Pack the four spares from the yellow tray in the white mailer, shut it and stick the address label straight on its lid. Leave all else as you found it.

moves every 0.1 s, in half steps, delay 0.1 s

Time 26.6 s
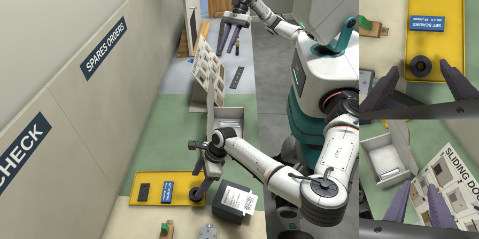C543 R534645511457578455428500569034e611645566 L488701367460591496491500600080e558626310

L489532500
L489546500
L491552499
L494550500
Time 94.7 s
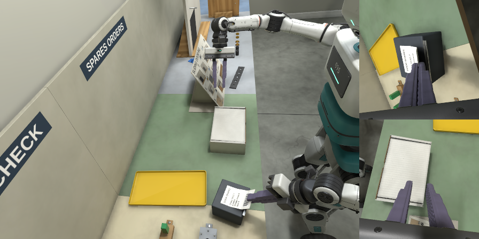C543 R523666469491587451402500518027e596625532 L533696348438572531564569467000e638635289

L500442513
L501436530e485510501
L499434549
L498442567
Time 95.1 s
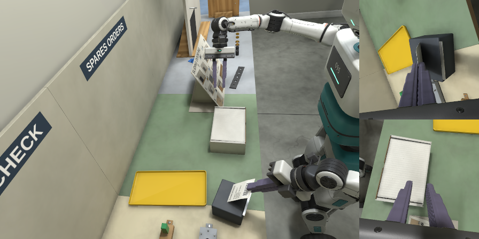C543 R523666469491587451402500518027e596625532 L533683353438572531564569467000e638635289

L498456580500498500500
L498468586500496500500
L498476591500494500500
L499482592502492499500
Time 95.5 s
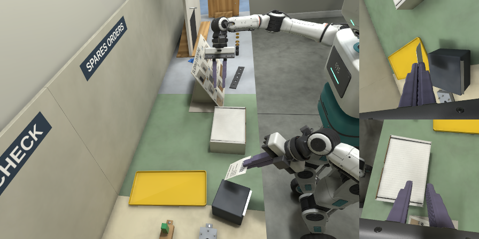C543 R523666469491587451402500518027e596625532 L533673373437572529565569469000e616632291

L497488593503490501500
L496494591501490502500
L499498592500490500500e384474572
L499500592502490499500e391472586
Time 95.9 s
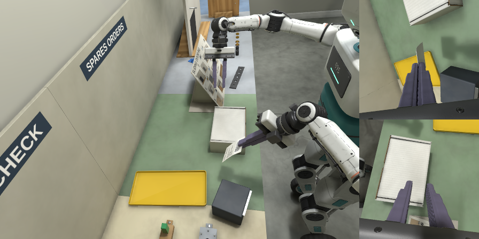C543 R523666469491587451402500518027e596625532 L532672390435572525567569473000e597629299

L499502592502490499500e400476598
L499504592500490500500e408484607
L499506592500490500500e420488611
L499510594500490500500e432490615
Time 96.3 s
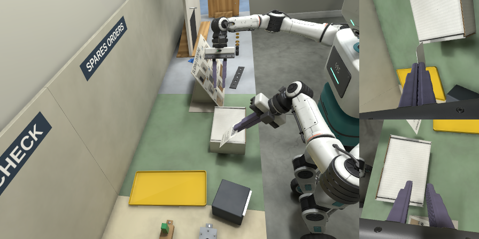C543 R523666469491587451402500518027e596625531 L531672413433572519569569480000e570623325

L499510592500490500500e446492617
L500512590500492500500e459498612
L500514585501492502500e470502601
L501514577
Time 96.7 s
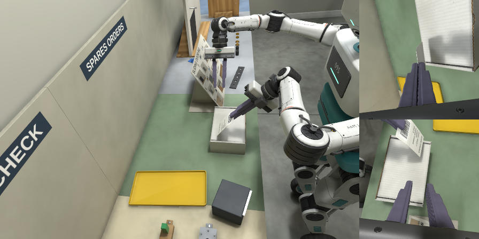C543 R523666469491587451402500518027e596625531 L531675433432572514571569485000e561622350

L499512566
L498512552502500499500
L500510539
L501508525
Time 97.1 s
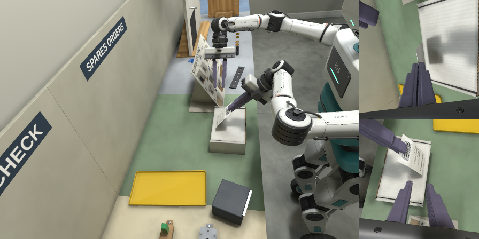C543 R523666469491587451402500518027e596625531 L531677444432572513571569486000e559623361

L499504515
L500502506
L501500502
hold
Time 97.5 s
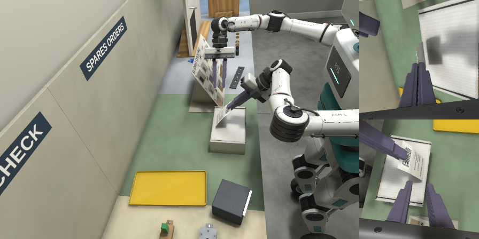C543 R523666469491587451402500518027e596625531 L531678447432572514571569486000e559624365

hold
hold
hold
L500498500
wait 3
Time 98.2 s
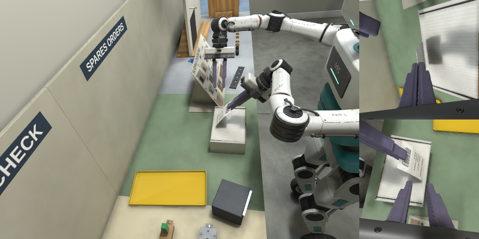C543 R523666469491587451402500518027e596625532 L531678447432572514571569486000e559624365

L498504501
L496510500
L496520500
L497526499
L507526497
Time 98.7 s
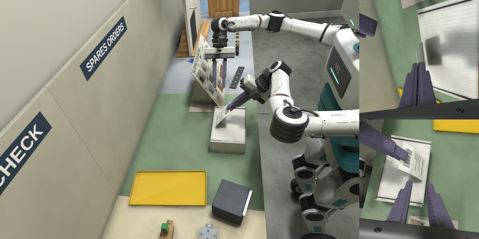C543 R523666469491587451402500518027e596625532 L530681447432572514571569486000e558626365

R500502500 L518524496
R500508496 L521522494
R500520489 L522522496
R500538477 L522524496
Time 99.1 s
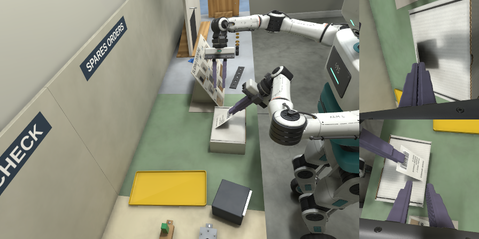C543 R523666469491587451402500518027e596625532 L533685446432572514571569486000e558628365

R497552465500502500500 L520528497
R499566453 L516528496
R501574446501502502500 L512526498
R502576442 L512526498
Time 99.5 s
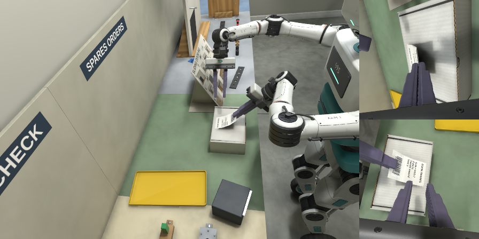C543 R523677461491587451402500519027e594630530 L537691445432572514571570486000e558631366

R503574439 L508524499
R506572447 L506522498
R507564457 L504520499
R506548472500502500500 L502514499
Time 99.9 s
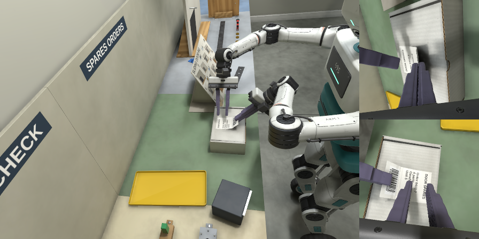C543 R524694449490587451402499519027e591638526 L539696445432572514571569486000e558634367

R505532485 L502508499500500500512
R502522495 L502504499
R502520499 L502502499500500500515
R501516502
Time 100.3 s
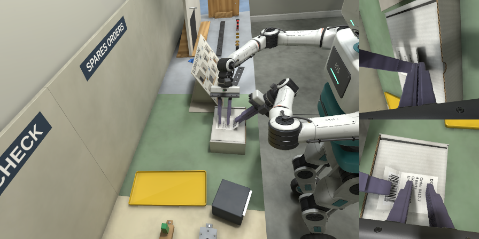C543 R524701445489587451402499520027e591641524 L539699445432572514570570486000e558636367

hold
hold
hold
R501516502500500500500 L504498499
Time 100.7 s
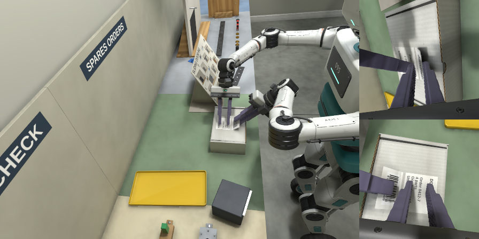C543 R525701445489586451402498520027e591642524 L539699445432572514570570486015e558636367

R501516502501500504500 L506496498
R501516502503500503500 L514490497
R503516501503500503500 L521486494
L531480491
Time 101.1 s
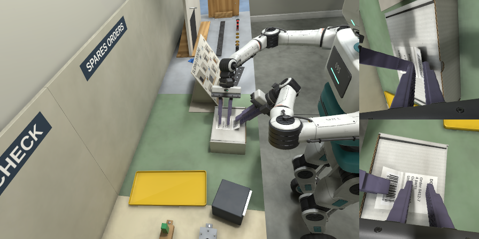C543 R524701445486586451402496520027e592642525 L542697444432572514570570486015e558635367

R503514501 L536474487499500498500
R504504500 L534466477496500491500
R508492499 L528458466496500482535
R524486495 L520452456495500476500
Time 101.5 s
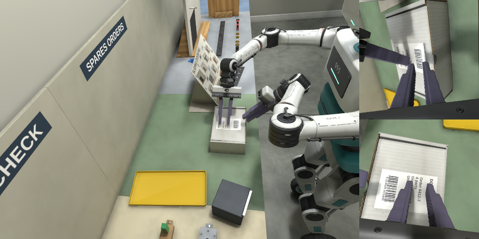C543 R525701445485586452402495520027e592642526 L549692441434574514572568485015e558632366

R538484492501500502500e512482521 L516450451494500472500
R542500493 L510452453494500472500
R534512494 L506460459493500475500
R520522497 L504472471496500482500
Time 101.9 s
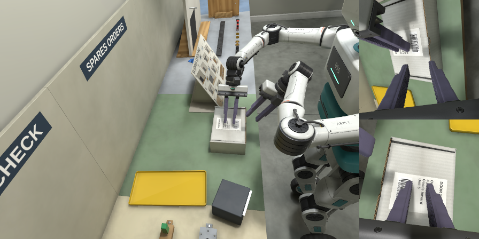C543 R533700443485586452402494520027e595640530 L553680430451587511585550482050e560625351

R508522499 L502482482498498490500
R502516499 L501490491499498496500
hold
R502510499
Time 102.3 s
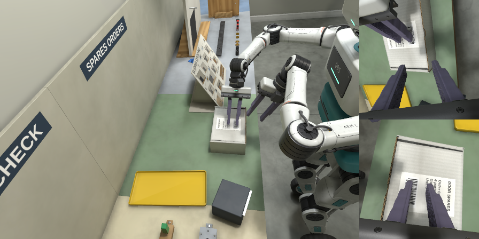C543 R534702443484586452402494520027e595640531 L554676427457590509588544482050e561624349

R503500501501498497523
R503480501
R501454504
R502430512 L500500500
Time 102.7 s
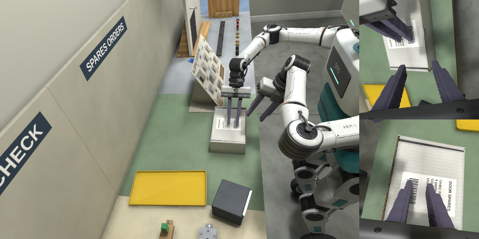C543 R535700443486586452402495520027e595640531 L553676427457590509588544482050e561624349

R503420518
R505420524
R506426528500500500500
R506440528
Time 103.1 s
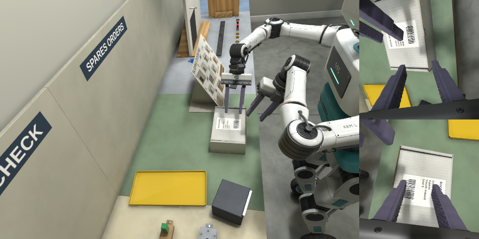C543 R535684447485586452402494520050e597633533 L553676427457590509588544482050e561624349

R505454524
R503472518
R500482513
hold
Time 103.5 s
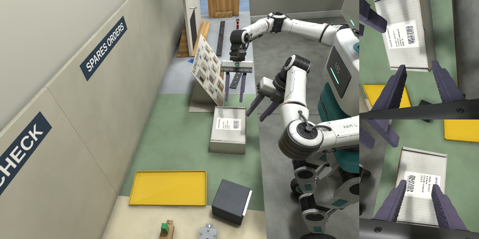C543 R536673452485586452402494520050e600628536 L553676427457590509588544482050e561624349

R501498502
hold
hold
hold
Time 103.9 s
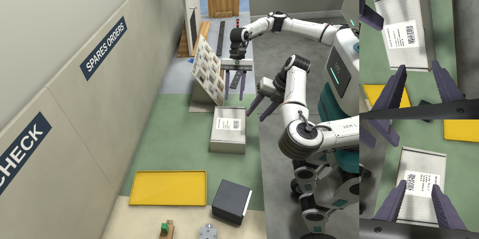C543 R536672453485586452402494520050e600628537 L553676427457590509588544482050e561624349

hold
hold
hold
hold
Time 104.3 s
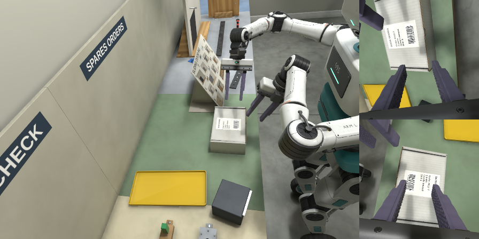C543 R536672453485586452402494520050e600628537 L553676427457590509588544482050e561624349

hold
hold
hold
hold
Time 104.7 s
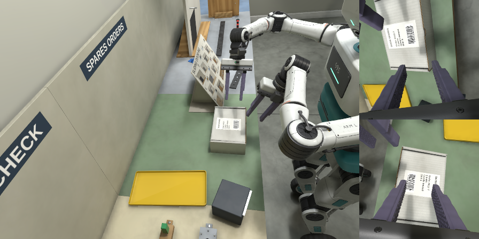C543 R536672453485586452402494520050e600628537 L553676427457590509588544482050e561624349

done
